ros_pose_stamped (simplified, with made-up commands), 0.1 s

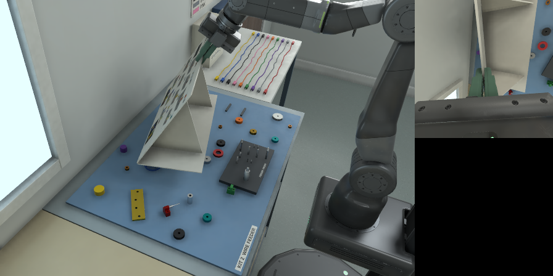R 609 -30 1201, 48 14 -87, -83 -23 -50, 3. Base. Camera 253 843 1688, 26 -72 -64, -92 -39 7
pose: {position: {x: 0.6085, y: -0.0296, z: 1.2009}, orientation: {x: -0.769, y: 0.584, z: -0.156, w: 0.207}}
gripper: {position: 0.0025}
base: {forward: 0.0000, left: 0.0000, turn_left: 0.000}

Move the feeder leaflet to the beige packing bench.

pose: {position: {x: 0.5989, y: 0.0091, z: 1.2017}, orientation: {x: -0.796, y: 0.544, z: -0.148, w: 0.218}}
gripper: {position: 0.0004}
base: {forward: 0.0001, left: -0.0001, turn_left: 0.000}
